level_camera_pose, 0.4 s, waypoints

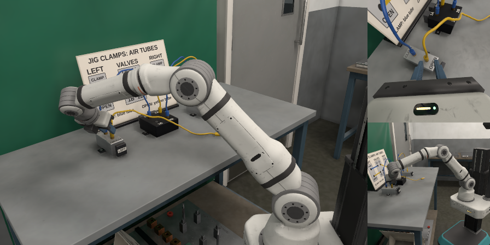R -282 496 999, 22 74 64, 94 0 -33, 28. Base. Camera 598, -1 43 90, 100 3 0
R429624500522574564594500467028 B500500500

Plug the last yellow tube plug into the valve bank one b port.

R450617492522585549597478493028
